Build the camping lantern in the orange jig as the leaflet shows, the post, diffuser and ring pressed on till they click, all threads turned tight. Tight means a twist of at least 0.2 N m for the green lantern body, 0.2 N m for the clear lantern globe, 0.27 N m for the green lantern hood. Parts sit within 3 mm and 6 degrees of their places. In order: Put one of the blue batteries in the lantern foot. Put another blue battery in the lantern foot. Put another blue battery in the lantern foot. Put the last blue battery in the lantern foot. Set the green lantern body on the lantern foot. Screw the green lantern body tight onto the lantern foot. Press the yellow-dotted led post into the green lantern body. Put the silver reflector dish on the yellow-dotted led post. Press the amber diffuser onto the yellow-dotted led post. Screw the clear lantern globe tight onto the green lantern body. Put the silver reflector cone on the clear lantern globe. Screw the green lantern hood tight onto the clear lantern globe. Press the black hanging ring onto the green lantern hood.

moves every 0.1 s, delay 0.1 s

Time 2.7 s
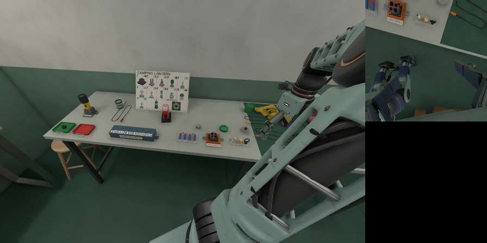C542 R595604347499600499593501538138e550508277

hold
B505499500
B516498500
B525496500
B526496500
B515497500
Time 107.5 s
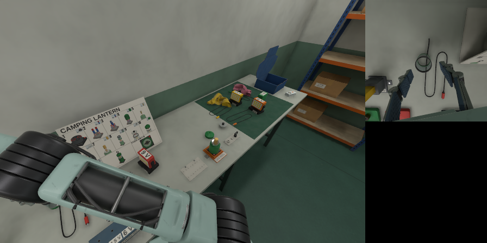C542 R361646306501600500555499584075e442552280

R493511496500497501500
R498506500
hold
hold
hold
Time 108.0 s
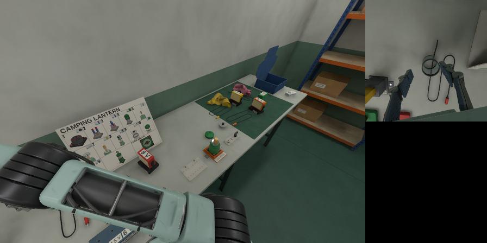C542 R358650304500600500551500586075e439558279

R502501502
R505504503
R506509504
R506513504
R504517504
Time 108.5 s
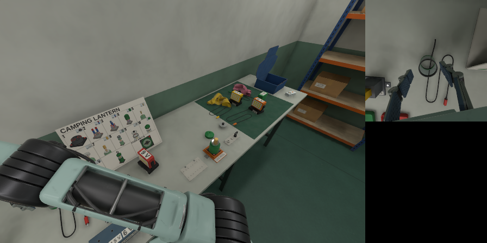C542 R360653306500600500551500586075e439557279

R502519502
R500515500
R501509499
Re499501496
R500501500
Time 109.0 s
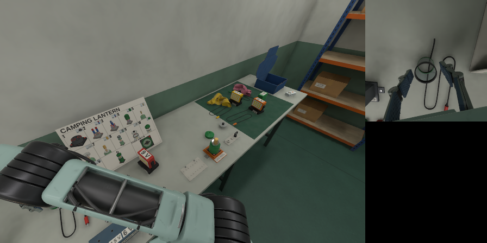C542 R361660306500600500551500586075e439559280

hold
R500500500500500500472
hold
hold
hold
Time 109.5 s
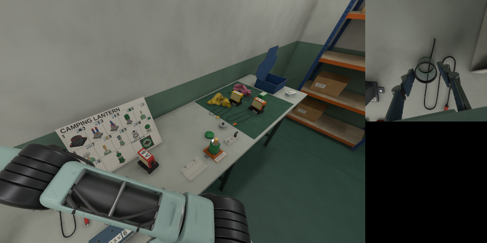C542 R361660306500600500551500586058e438559279

hold
hold
R500500500500501500493
R500500500500501500504
hold
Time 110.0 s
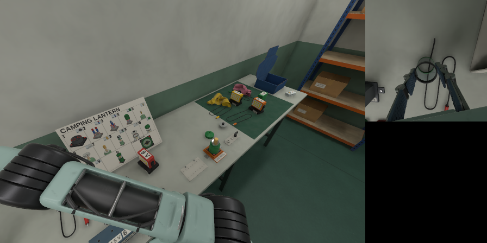C542 R361660306500600500552500586052e438559279

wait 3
R501495500500499500500
R503489501
R509478502500497500500
R517468503500494500500
R525459503500492500500
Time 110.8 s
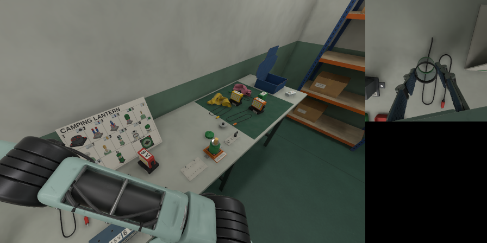C542 R364653307499600500548500588052e441554279

R532458504500490499500
R538465506500489499500
R543475506500490499500
R549487507500490498500
R553495507500489498500
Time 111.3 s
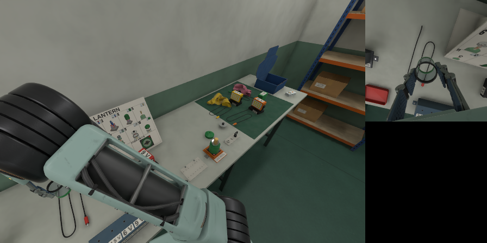C542 R383635309499600501531500595052e456531278

R555500508500489499500
R555500508500490499500e533475500
R556500508500490499500e533478499
R555500508500490499500e533480500
R555500508500490499500e533483501
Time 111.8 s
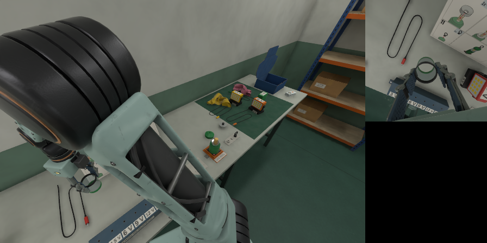C542 R414635313499600501511500599052e476516279

R556500508500489499500
R556500508500489499500
R555500508500490498500
R556500508500490498500
R555500508500489499500
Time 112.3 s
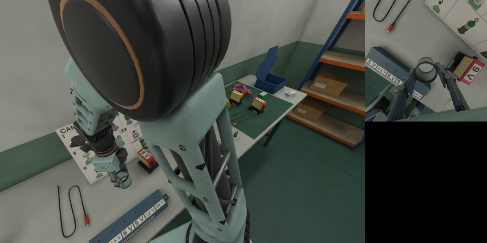C542 R444635317499600500491500600052e495507278

R555499509500489499500
R555499512500490499500
R553498518500490499500
R549497523500490498500
R548496528500489498500
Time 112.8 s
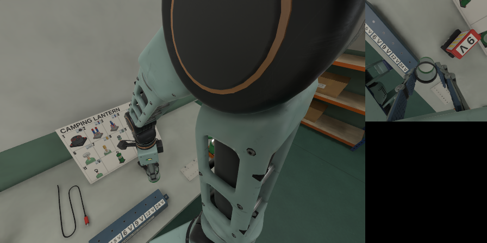C542 R473635324499600500471500596052e512503275

R547495532501489499500
R547494534501489499500
R547494533501490498500
R546495533501490498500
R546495533501489499500
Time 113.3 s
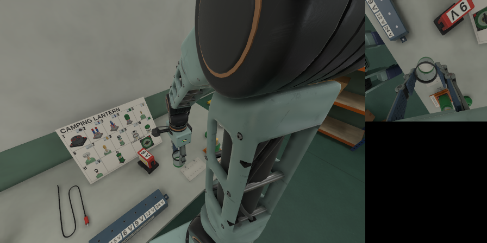C542 R499632340499600500453500588052e516503277

R547495534500489499500
R547495533500489499500
R547495532501489499500e493506524
R547494532501490499500
R546494532501489498500
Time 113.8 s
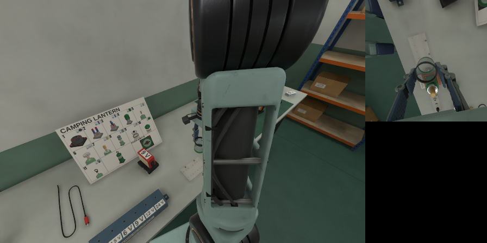C542 R524629358499600500436500577052e514505288

R545496531501489498500
R539499527500491499500
R532502522500493500500
R520505515501495499500
R510505507
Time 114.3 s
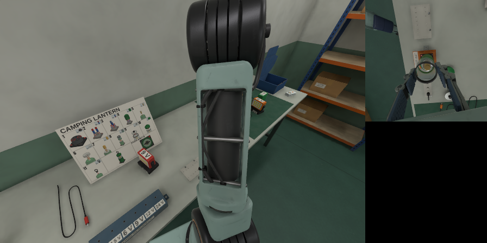C542 R545628372499600499424500565052e515511304

R502503502
R500501500500500500500
hold
hold
R499502501
R498506502
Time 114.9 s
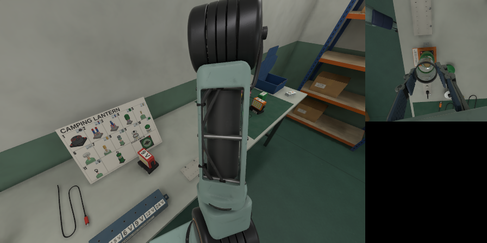C542 R547630374500600500423500564052e516512306

R499513502
R500518501e505504508
R500520500e509504508
R500519500e509504507
R500513500e508502505
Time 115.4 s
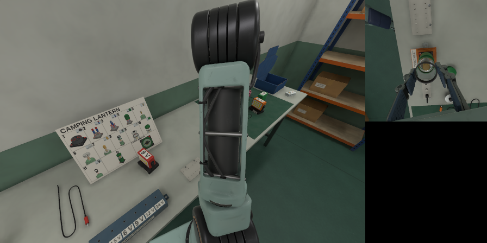C542 R546637374500600500423500564052e517514310

R500506500e506500501
R500503500e505500500
R500504499500502500500e504501501
R499504499500511500500
R498503499500523501500
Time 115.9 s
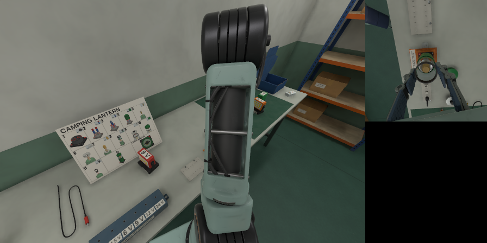C542 R546641375500600500424500565053e520515312

R498503498500535501500
R499504498500543501500
R499504498501550501500
R500503499500553501500e485505505
R499503499500554501500
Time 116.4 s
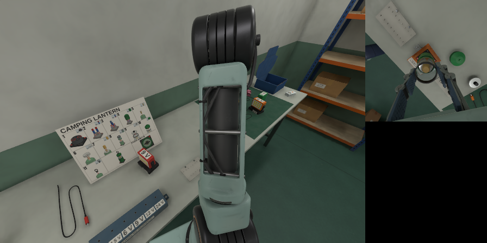C542 R546641374500600500481500598052e517516313

R499503500500555501500
R498503500501555501500e482506507
R498503500501555500500
R498503500500555500500
R499503500500555500500
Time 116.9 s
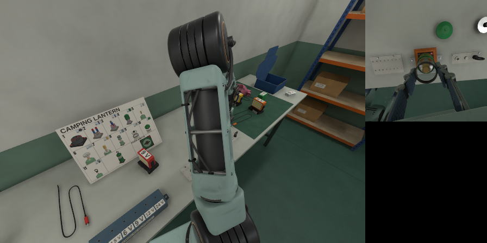C542 R546641374500600500573500568052e508519316

R500503499500554500500e480510507
R500503499500554500500
R499503500500554500500
R499503500500556500500e478514508
R500503500500556500500
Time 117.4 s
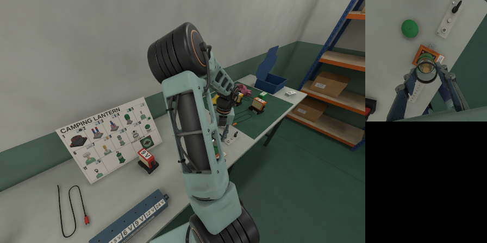C542 R546641374500600500596500474052e498523319

R500503500500555500500e478517509
R500503499501554500500
R500503499501555500500
R500503499500555500500e480520509
R500503500500555500500
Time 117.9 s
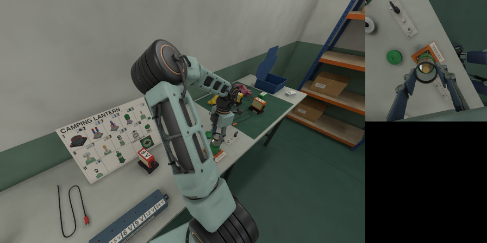C542 R546641374500600500527500404052e488531323

R500503499500555500500e481522509
R500503499500554500500
R499503499500555500500
R499503499500555500500e484523508
R499504499500554500500
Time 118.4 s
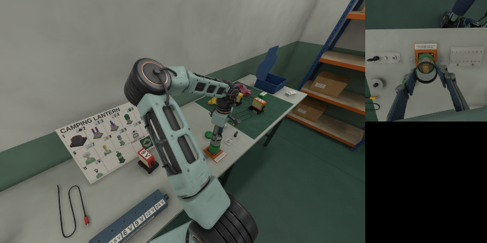C542 R546641374499600500432500427052e479541327

R499504499500554500500
R499504499500555499500e487522506
R499504498500556500500e487524506
R500504498500556500500e488526507
R499504498499551500500e489527507
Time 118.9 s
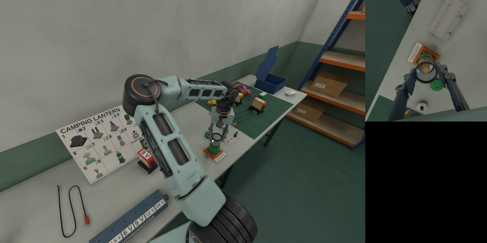C542 R546642375499600501402499520052e473552331

R499504498499532500500e493519505
hold
R499503498499502500500
hold
hold
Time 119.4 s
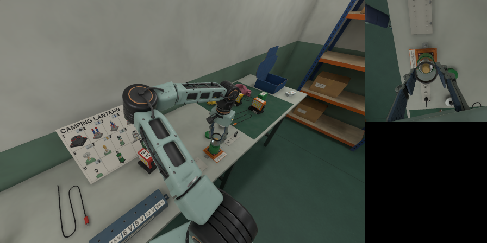C542 R546642375500600501423499564052e470559332

R499503498499500500511
hold
hold
hold
R499500501500498500500
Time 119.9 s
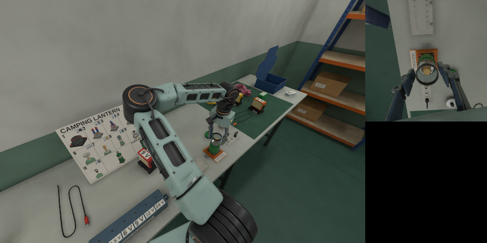C542 R546642374499600500423499564064e470559332

R500500501500485500500
R500500500500469499500
R500499500500457499500e504488496
R499499500499449500500
R500500500499447500500e508483496
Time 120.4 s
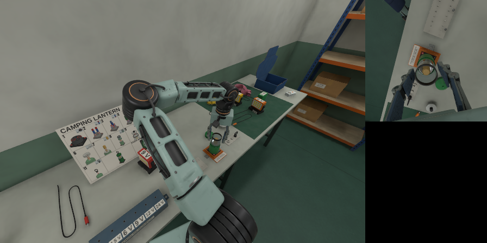C542 R546642374500600500402500518064e471555331

R501500500500446500500
R501500500500445500500e509482494
R500500500500445500500
R500500500500446499500
R500500500500446499500e511481493
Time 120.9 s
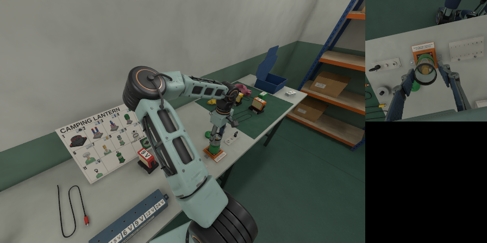C542 R546642374500600500434500425064e476545328

R500500500499446500500
R500500500499446500500e514483494
R500499500500446500500
R500500500500445500500
R501500500500446499500e517483493
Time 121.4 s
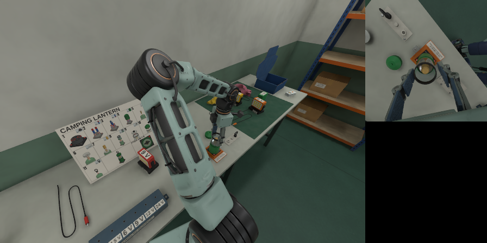C542 R546642374500600500530500405064e484535324

R500500501500446499500
R499500500499446500500
R501499500499446500500e518487494
R501499500500446500500
R499500500500450500500
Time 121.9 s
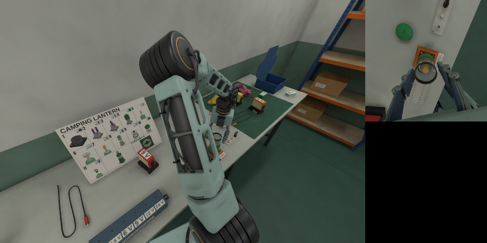C542 R546642374500600500597500476064e494526321

R500500500500468500500
hold
hold
hold
R500500500500500500483
hold
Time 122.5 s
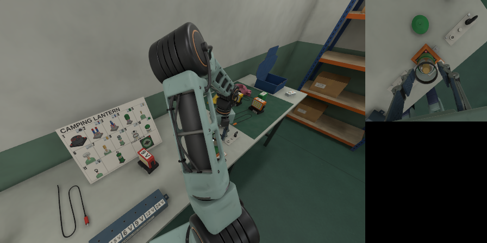C542 R546642374500600500599500514064e500523319

hold
hold
hold
hold
R500501500500509500494
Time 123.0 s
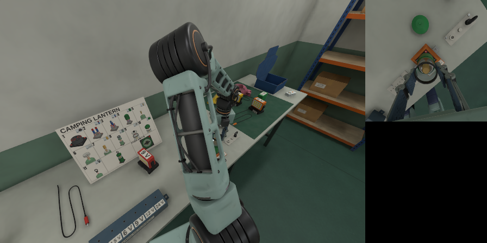C542 R546642374499600500599500515052e500523319

R500501500500523500500e488506504
R499501500500536500500
R499501500500545500500
R500501500500550500500e481514506
R500501500500550500500
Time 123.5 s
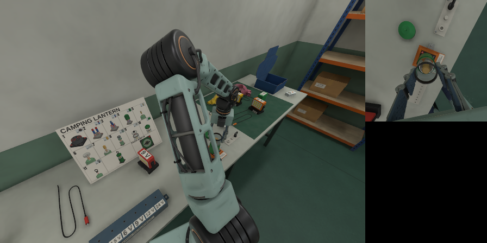C542 R546642374500600500594500466052e494526321

R500501499500551500500
R500501499500550500500e481517508
R500501499500550500500
R500501499500551500500
R500501499500551500500e483520507
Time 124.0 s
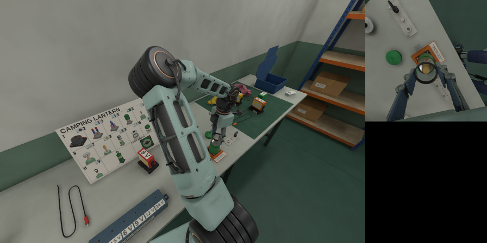C542 R546642374499600500527500404052e485534324

R500501499500550500500
R500501499499549500500
R500502499499550500500e487520508
R500502499500551500500
R500502499500551500500e488520506
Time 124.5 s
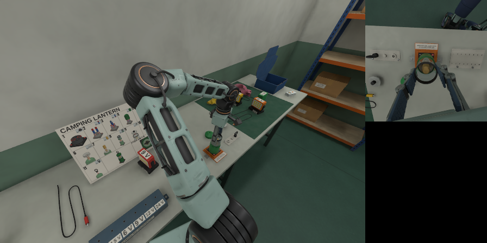C542 R546642374499600500437500423052e477544328

R500502499500550500500
R500502499500551500500e490520506
R500502498500546500500
R500502498499536500500
R499502500499526500500
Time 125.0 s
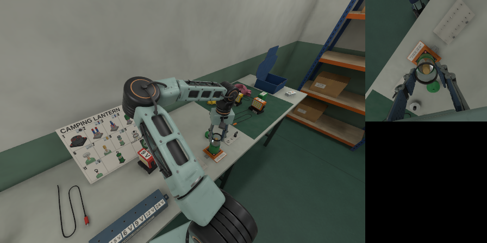C542 R546643374500600501400500502053e472553331

R500501500500517500500
R500501499500511500500
Re499505502
hold
hold
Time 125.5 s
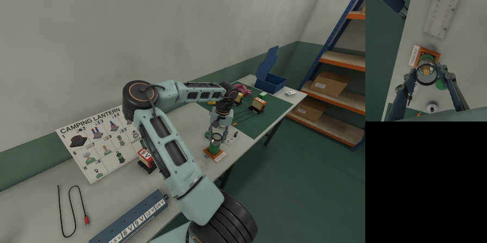C542 R546643374500600500404500529053e471556332

R500501500
hold
hold
hold
hold
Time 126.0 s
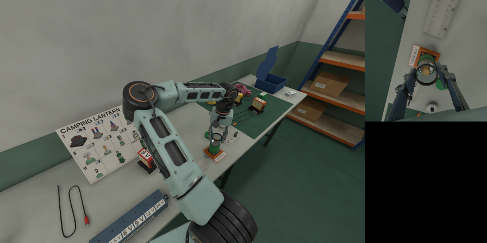C542 R546643374500600500404500529052e471556332

hold
hold
hold
hold
hold
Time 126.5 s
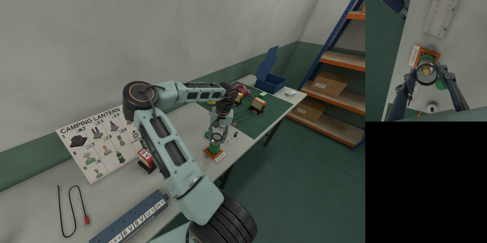C542 R546643374500600500404500529052e471556332

hold
hold
R500501500500502500515
hold
hold
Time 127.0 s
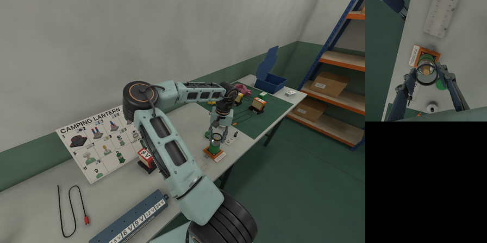C542 R546643374500600500404500529053e471556332

hold
hold
hold
R500497500
R500492500
R501484502500497500500
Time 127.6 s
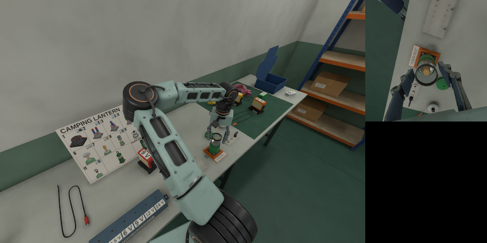C542 R546643374500600500405500531068e471556332

R502476505500492500500
R506476514500482499469
R512483527500469497500e516493507
R517493539500459496500e523499515
R520501547499453496500e528503519
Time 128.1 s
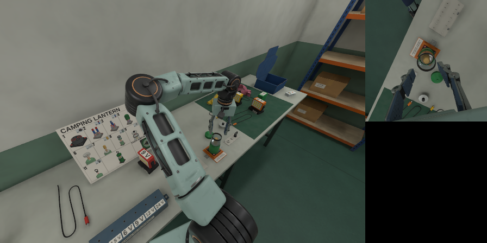C542 R549632381502600500400502503060e475551332

R522509549499449495500e531507522
R521516549499449495500e531511522
R520521548498449495500e532515522
R520523547497450495500e533519521
R520526547497449494500e534523521
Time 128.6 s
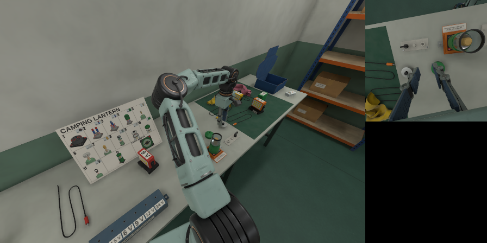C542 R560638406509600502438507422037e492556343

R520529545496449494500e534527519
R517531540496454495500e532528515
R513531532497463496500e527527512
R509527522499474497500
R504520511500487498500
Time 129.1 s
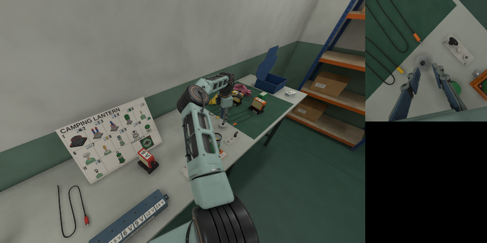C542 R570653428515599504521500402037e511571353

R501512504
R500505501
hold
hold
R500500500
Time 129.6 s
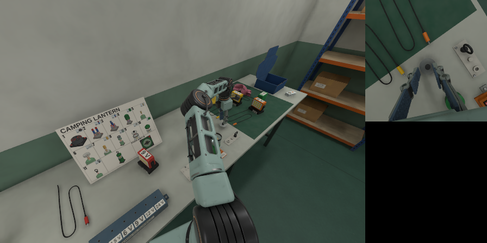C542 R571659431516598505532500405037e513575354

R500501499
R501503498
R501507498
R500511497
R500511497
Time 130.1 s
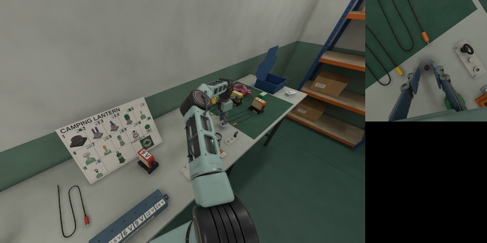C542 R571661430516598506532500405037e513575354

R500508499
R500504500
hold
R500500500500499500474
hold
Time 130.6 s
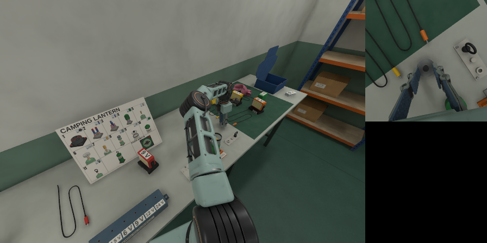C542 R571664430516598506532500405036e512576354

hold
hold
hold
hold
hold
R500496499500500500495
